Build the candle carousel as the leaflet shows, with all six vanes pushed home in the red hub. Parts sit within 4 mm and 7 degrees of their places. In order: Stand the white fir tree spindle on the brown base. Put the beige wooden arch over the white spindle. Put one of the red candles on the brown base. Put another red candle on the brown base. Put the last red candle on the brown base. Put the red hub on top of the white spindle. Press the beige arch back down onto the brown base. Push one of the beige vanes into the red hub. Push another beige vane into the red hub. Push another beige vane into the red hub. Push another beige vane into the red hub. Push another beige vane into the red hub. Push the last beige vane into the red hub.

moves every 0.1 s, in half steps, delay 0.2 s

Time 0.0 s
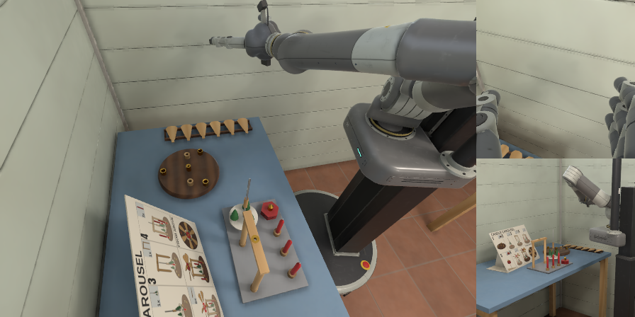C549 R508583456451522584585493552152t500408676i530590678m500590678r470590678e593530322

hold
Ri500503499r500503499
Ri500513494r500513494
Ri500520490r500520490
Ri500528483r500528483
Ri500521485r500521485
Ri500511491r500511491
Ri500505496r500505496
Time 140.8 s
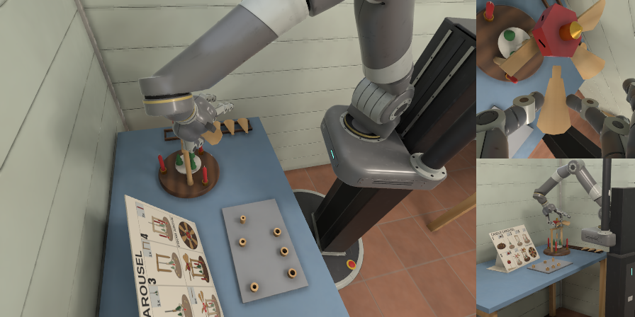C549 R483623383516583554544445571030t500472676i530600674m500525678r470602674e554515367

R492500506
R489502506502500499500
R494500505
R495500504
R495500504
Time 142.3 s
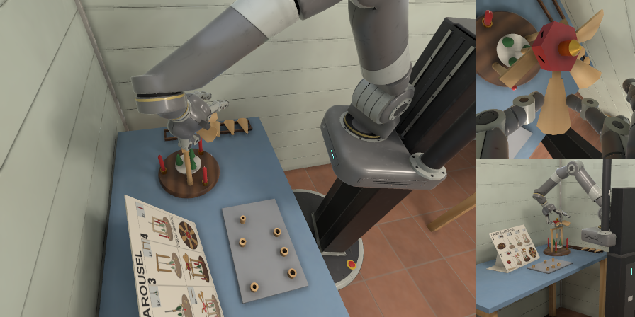C549 R480623386517582555544444570030t500472676i530600674m500525678r470602674e551517367

R491500508500498503500
R491500508500494503500
R496500508501490502500
R505500509501482502500
R507500512501474502500
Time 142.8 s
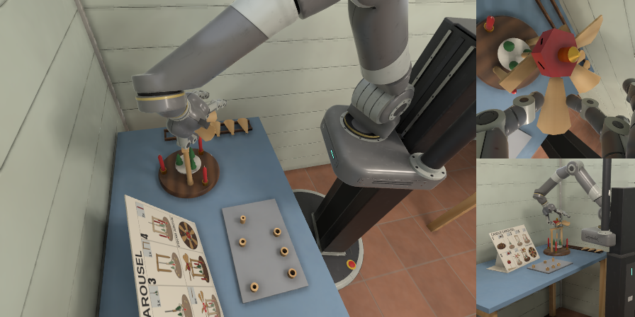C549 R478624387514582555542444572030t500472676i530600674m500525678r470602674e551516367

R510500515501470502500
R510500518503466500500
R508500519503464500500
R507500518503466500500
R507500518503466500500
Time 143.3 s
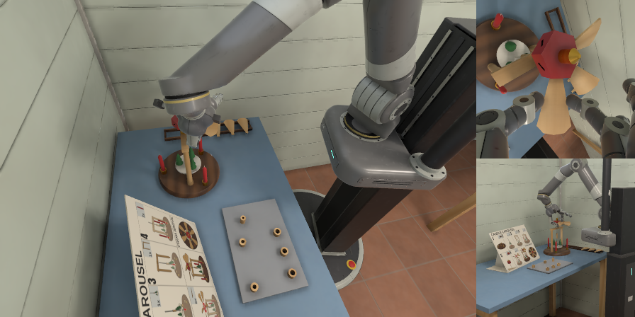C549 R480624391498581559522443579030t500472676i530600674m500525678r470602674e558511370

R505500519501464502500
R504500520501464502500
R502498522503466500500
R501500520503466500500
R500500518501464502500
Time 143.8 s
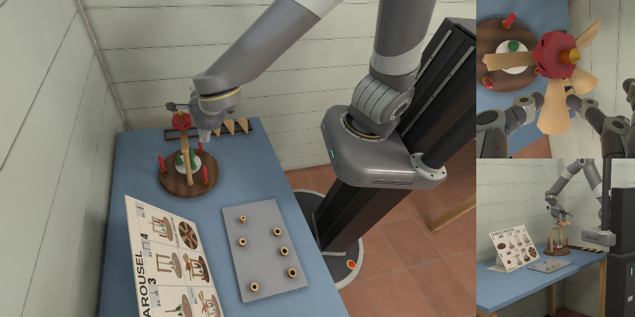C549 R481624396478580556495442581030t500472676i530600674m500525678r470602674e568505375

R498498520501466502500
R497498521503468500500
R497500515503472500500
R498500510500478500500
R498500507500488500500
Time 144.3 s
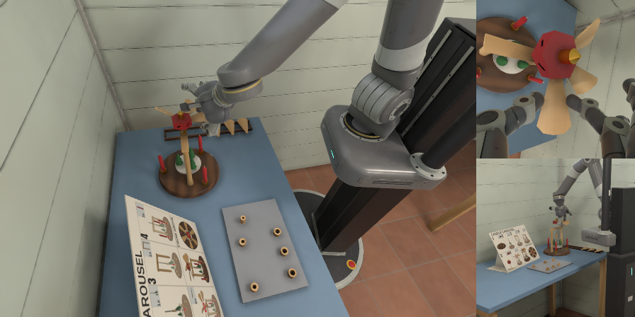C549 R480624401461578548469440574030t500472676i530600674m500525678r470602674e576501380

R499500506500494500500
hold
hold
hold
hold
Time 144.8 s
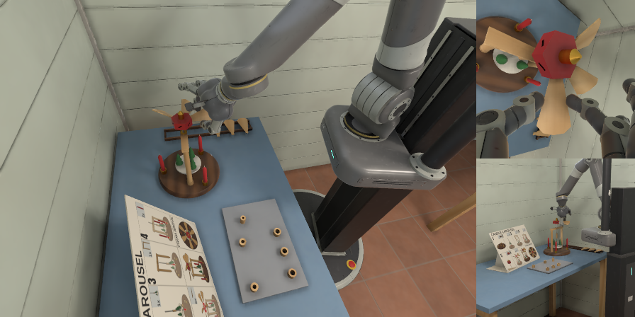C549 R479624403457578545463440570030t500472676i530600674m500525678r470602674e579500383

Rt500502500m500496499
Rt500501500m500499500
R498500501t500499500m500502500
Rt500497500m500503500
Rt500496500m500504500
Rt500495500i500507496m500505500r500506496
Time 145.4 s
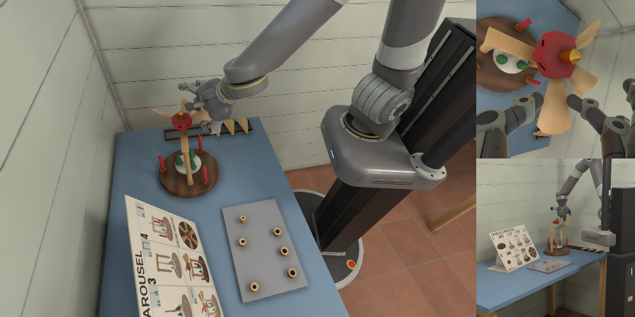C549 R479624403457578545463440571032t500471676i530600674m500526679r470602674e578500383

Rt500497500i500515491r500514491
Ri500516490m500502499r500515490
Ri500514490r500514490
Ri500510492r500510492
R506490495i500508494r500507494
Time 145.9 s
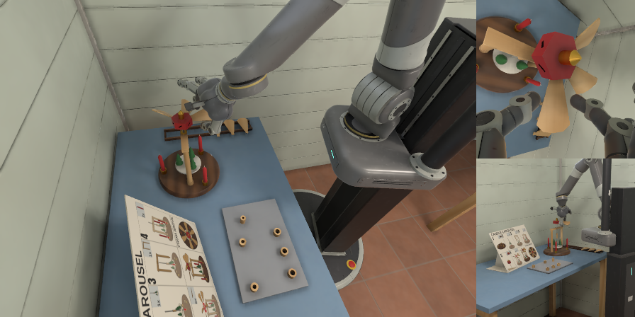C549 R479624403457578545463440571042t500466676i530613666m500531679r470613666e578500383

R514474486
R524456482502498499500r500502498
R530442486502494496500r500502498
R529438504500488490500
R527438530499482483500r500503497
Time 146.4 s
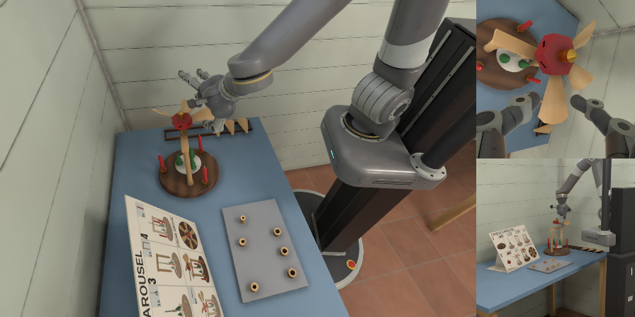C549 R482618400457578545462439570042t500466676i530624657m500531678r470623659e584498385

R522448552499476477500
R516466567498474476500
R511486574497474477500r500504496
R507504577495472478500
R504522577493472479500
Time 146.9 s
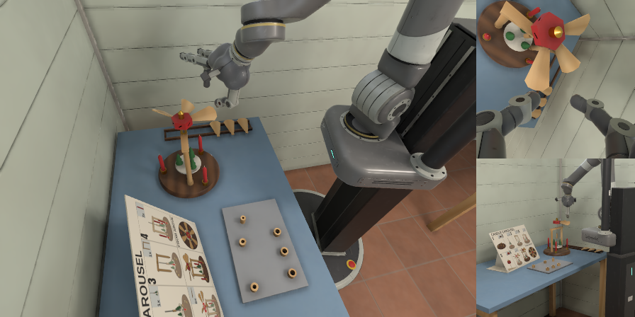C549 R489604409462585536441447561042t500466676i530624657m500532678r470622660e600496394

R500538570493472482500
R500550562493472482500
R497558557492472484500
R495564553490472485500
R495570551490472485500
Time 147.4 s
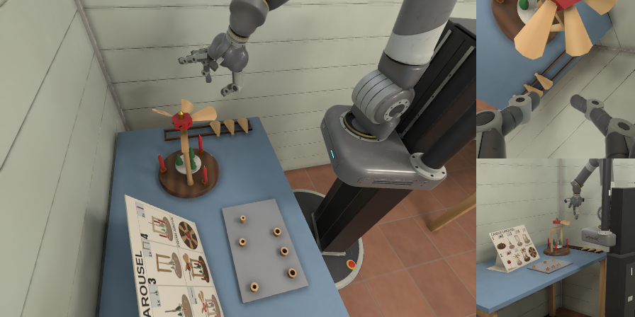C549 R490612428471593522418464545042t500466676i530624657m500532678r470622659e593496394

R495576548490470485500
R496582545489468486500
R494586544487468487500
R495588541485468489500
R495588538485466489500
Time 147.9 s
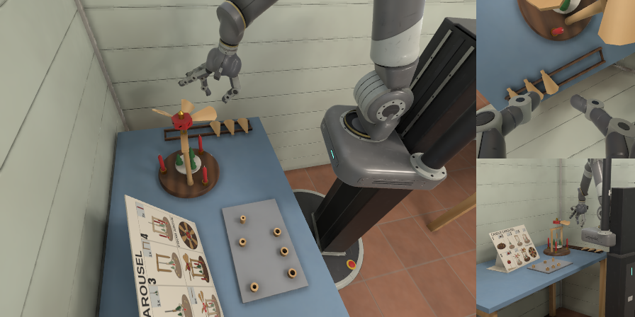C549 R489632441482598506405481523042t500466676i530624657m500532678r470622659e569503398

R495590538487466490500
R494592536487468490500
R495594535488468492500
R496596532489470493500
R497588528492478496500
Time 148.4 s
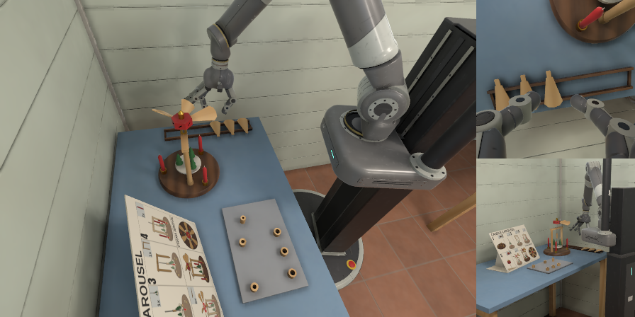C549 R488657452495599489400494494042t500466676i530624657m500532678r470622659e547519416

R498574520496488498500
R500550510498496501500
R500526503
R501510502
hold
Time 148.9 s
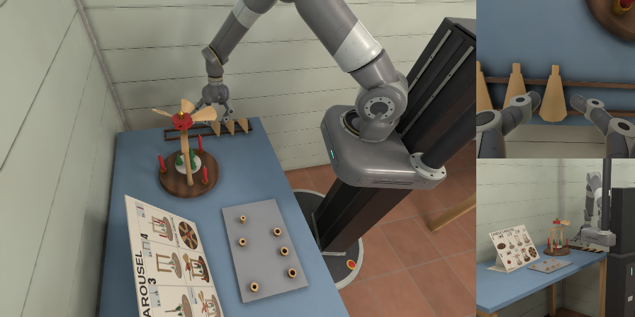C549 R487678458501598482403497476042t500466676i530624657m500532678r470622659e536535430

hold
R500498500
hold
R500506500
R500516500
R500522500
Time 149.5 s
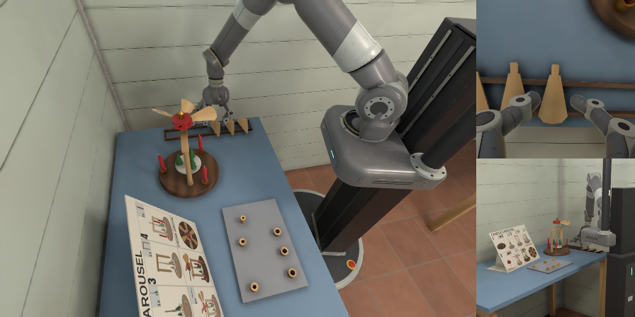C549 R487680458501598482403496477042t500466676i530624657m500532678r470622659e536536431

R500522500
R502520499
R500518500
R500512500
hold
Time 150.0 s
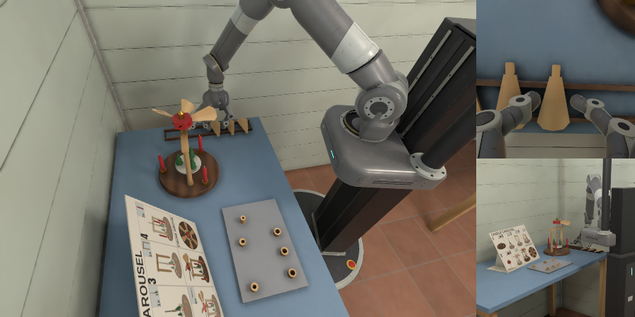C549 R487685458501598482403497477042t500466676i530624657m500532678r470622659e535539432

hold
Rt500506499m500495500r500503497
hold
Rt500506500
Rt500505500m500495500r500503497
Rt500505500
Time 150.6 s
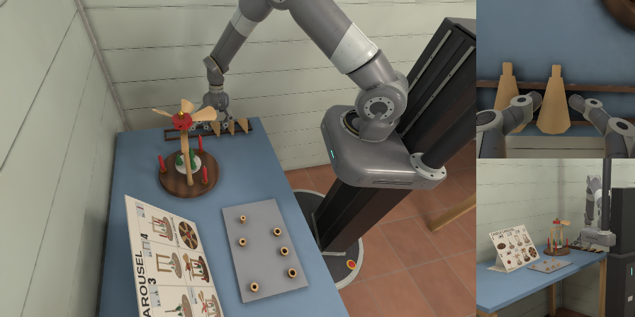C549 R487686458501598482403496477036t500469676i530624657m500528678r470622660e534540433

Rt500501499m500497499r500503497
Rt500503499i500496504m500494498r500499500
Ri500493506m500493498r500497503
Rt500505499i500492507m500492498r500496503
Ri500493505m500493498r500497502
Ri500496503r500497502
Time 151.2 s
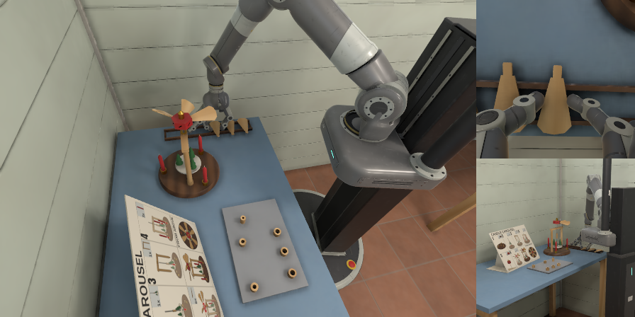C549 R487686458501598482403496477031t500472676i530621661m500526678r470617664e534540433

Ri500497502m500493498r500494504
Ri500494504r500493504
R500496500i500495503r500493504
R500482500t500505498i500495503r500494504
R502464499502502499500i500496503r500493504
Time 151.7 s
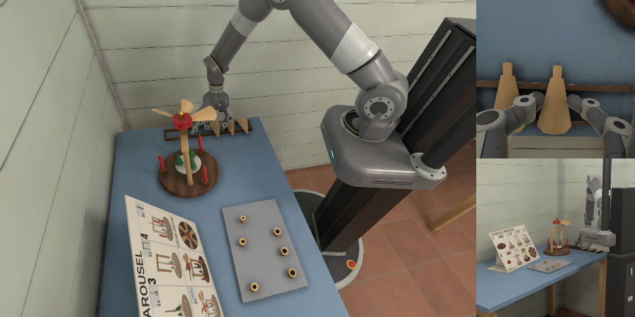C549 R487686458501598482403496477030t500472676i530610668m500526678r470609669e534540433

R506444495503508497500i500495503
R512430490505514496500t500505499i500497502
R518426485508524494500i500500499r500498501
R522430479511532491500i500500499
R524438475512534493500i500499500
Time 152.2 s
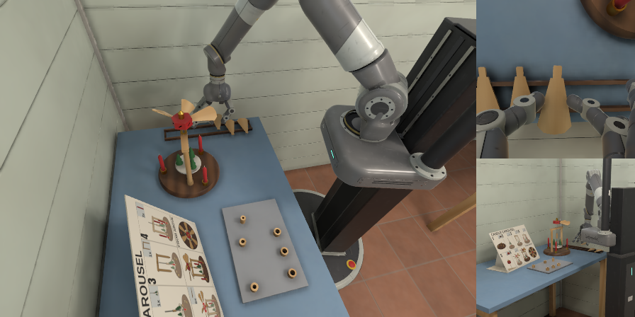C549 R489673457501599485401499485030t500472676i530604672m500526678r470601673e538532427

R527444473512534493500i500496502
R530448473512534493500
R530450470512534493500
R530452467513534494500e532466432
R533454465513534494500
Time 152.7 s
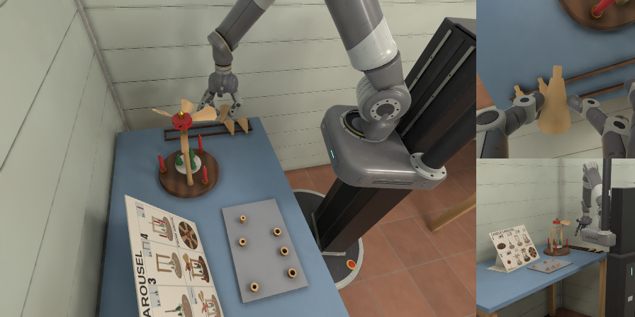C549 R497657450503600496402504518030t500472676i530601673m500526678r470601674e546518410

R533456462515534496500
R532458460513534497500
R532462458513534497500
R531464456514534499500
R530464455514534499500
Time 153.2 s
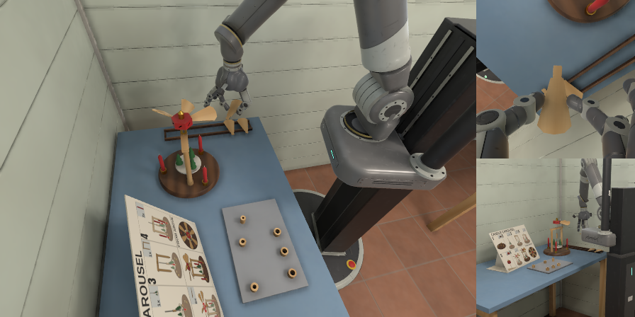C549 R506644440506600506413502549030t500472676i530601673m500526678r470600674e558508394

R530464452514534499500
R529468450516534500500
R526470447516534500500
R525470446515534503500
R521472444515532503500
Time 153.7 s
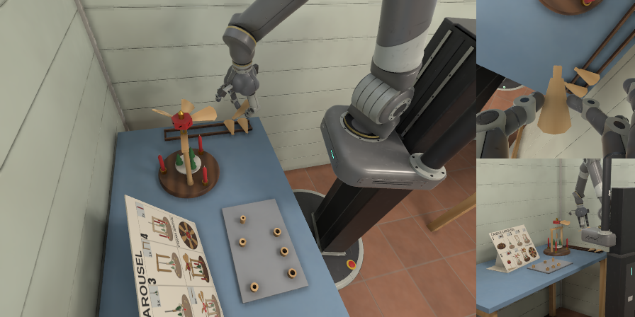C549 R514635427509598517434493575030t500472676i530601673m500526678r470600674e573502384

R517476442515532503500
R514478439515534503500
R510480437515534506500
R505482437516532507500
R499484436516532507500
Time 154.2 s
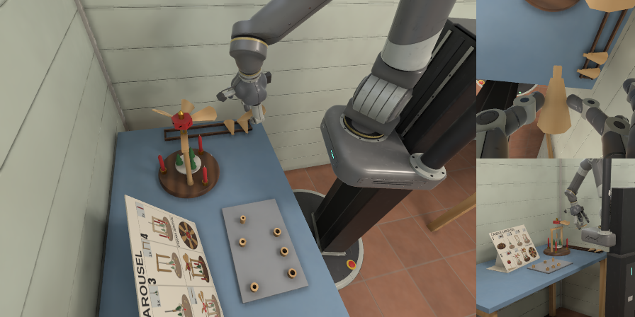C549 R519628412512595528462478590030t500472676i530601673m500526678r470600674e586498383

R492488434516532507500
R485490435515532509500e484512443
R477492438516532510500e479518434
R470494442516530510500e475524432
R462496448516530510500
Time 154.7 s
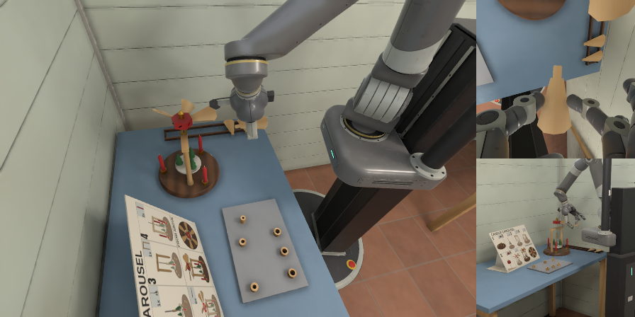C549 R517623394514591539493462592030t500472676i530601673m500526678r470600674e586499374

R455496452516530513500
R449498457517530514500
R442500468517528514500
R432500478516526513500
R421500493513522513500
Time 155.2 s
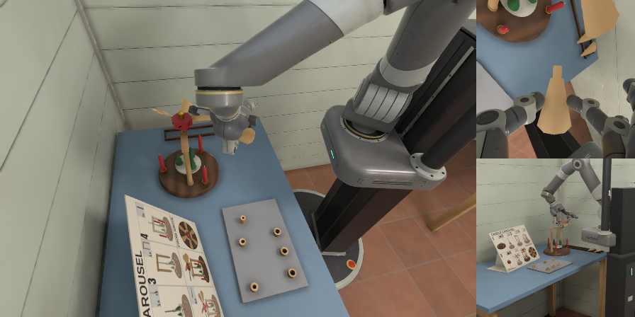C549 R505622381517585549524448582030t500472676i530601673m500526678r470600674e578508355

R419502505509516511500
R433502519505508506500
R452502524
R473500517
R489500509498500501500
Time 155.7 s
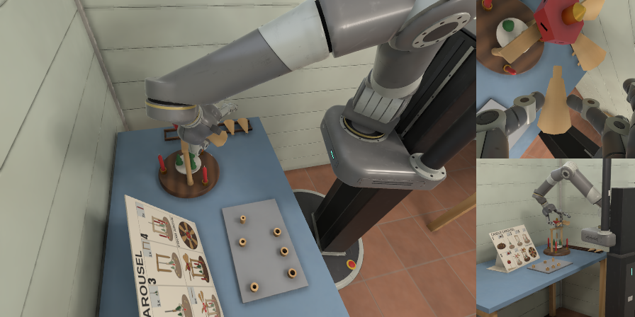C549 R486623381518582555541443571030t500472676i530601673m500526678r470600674e563522343

R497500503
hold
hold
R495500504
R491500508502500499500
